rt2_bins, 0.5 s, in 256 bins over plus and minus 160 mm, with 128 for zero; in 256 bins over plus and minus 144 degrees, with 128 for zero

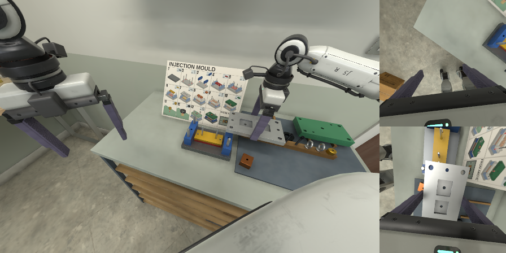R 374 -406 142, 0 0 -100, 73 -68 0, 120. L 436 114 223, 0 0 -100, 0 -100 0, 128. Base. Camera 145 -33 488, 65 -28 -70, -39 -92 0

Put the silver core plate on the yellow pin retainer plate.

0 170 208 128 128 128 128 36 128 128 128 128 128 128 0 128 128 128
